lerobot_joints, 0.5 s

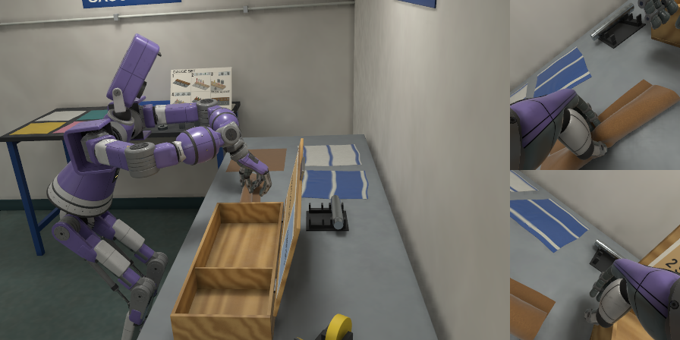R joints 126 46 -91 87 -108 69 -135, 636 -214 964, -9 0 -100, 100 0 -9, 22, tips 15 28 124, 21 65 125, 4 65 126, -13 66 122. L joints 122 17 -95 85 68 -76 70, 583 -12 896, -21 0 -98, -98 1 21, 27, tips 15 -22 125, 21 -64 126, 4 -64 126, -13 -61 121. Torso joints 367. Base. Camera 832 -1696 1628, -12 92 -37, 99 11 -6
{"right_j1.pos": 126.4, "right_j2.pos": 45.9, "right_j3.pos": -91.4, "right_j4.pos": 87.0, "right_j5.pos": -108.0, "right_j6.pos": 69.3, "right_j7.pos": -135.1, "right_grip.pos": 23, "right_thumb_x.pos": 15.2, "right_thumb_y.pos": 28.1, "right_thumb_z.pos": 124.5, "right_index_x.pos": 20.7, "right_index_y.pos": 64.9, "right_index_z.pos": 125.2, "right_middle_x.pos": 3.9, "right_middle_y.pos": 65.2, "right_middle_z.pos": 125.6, "right_ring_x.pos": -12.6, "right_ring_y.pos": 65.9, "right_ring_z.pos": 121.6, "left_j1.pos": 121.7, "left_j2.pos": 17.3, "left_j3.pos": -95.1, "left_j4.pos": 84.6, "left_j5.pos": 67.8, "left_j6.pos": -75.7, "left_j7.pos": 70.5, "left_grip.pos": 28, "left_thumb_x.pos": 14.8, "left_thumb_y.pos": -22.1, "left_thumb_z.pos": 125.2, "left_index_x.pos": 21.5, "left_index_y.pos": -64.5, "left_index_z.pos": 126.5, "left_middle_x.pos": 3.6, "left_middle_y.pos": -64.2, "left_middle_z.pos": 125.7, "left_ring_x.pos": -12.8, "left_ring_y.pos": -60.9, "left_ring_z.pos": 121.2, "t1.pos": 367.2, "forward.pos": 0.0, "left.pos": 0.0, "turn_left.pos": 0.0}

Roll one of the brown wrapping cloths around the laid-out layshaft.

{"right_j1.pos": 126.5, "right_j2.pos": 45.9, "right_j3.pos": -91.4, "right_j4.pos": 87.0, "right_j5.pos": -108.0, "right_j6.pos": 69.3, "right_j7.pos": -135.2, "right_grip.pos": 23, "right_thumb_x.pos": 14.5, "right_thumb_y.pos": 27.5, "right_thumb_z.pos": 124.1, "right_index_x.pos": 20.7, "right_index_y.pos": 64.9, "right_index_z.pos": 125.2, "right_middle_x.pos": 3.9, "right_middle_y.pos": 65.1, "right_middle_z.pos": 125.6, "right_ring_x.pos": -12.6, "right_ring_y.pos": 65.8, "right_ring_z.pos": 121.2, "left_j1.pos": 120.2, "left_j2.pos": 14.8, "left_j3.pos": -92.3, "left_j4.pos": 76.5, "left_j5.pos": 79.4, "left_j6.pos": -81.8, "left_j7.pos": 62.0, "left_grip.pos": 12, "left_thumb_x.pos": 15.2, "left_thumb_y.pos": -35.1, "left_thumb_z.pos": 122.4, "left_index_x.pos": 20.9, "left_index_y.pos": -55.5, "left_index_z.pos": 124.2, "left_middle_x.pos": 3.9, "left_middle_y.pos": -59.2, "left_middle_z.pos": 124.6, "left_ring_x.pos": -12.8, "left_ring_y.pos": -60.4, "left_ring_z.pos": 121.2, "t1.pos": 367.1, "forward.pos": 0.0, "left.pos": 0.0, "turn_left.pos": 0.0}
